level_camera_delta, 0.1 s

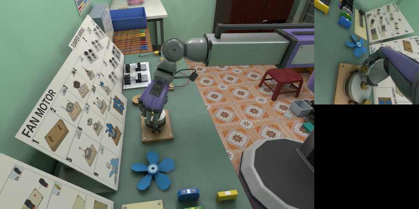R -36 453 450, -15 99 7, -44 0 -90, 22, tips 15 28 122, 24 65 123, 6 64 123, -8 32 78, -18 33 70. Base. Camera 538, -4 65 76, 100 7 0

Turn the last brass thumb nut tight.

R500500500500500500498t500501499i499498500m500498500r500499499l500500501 B500500500
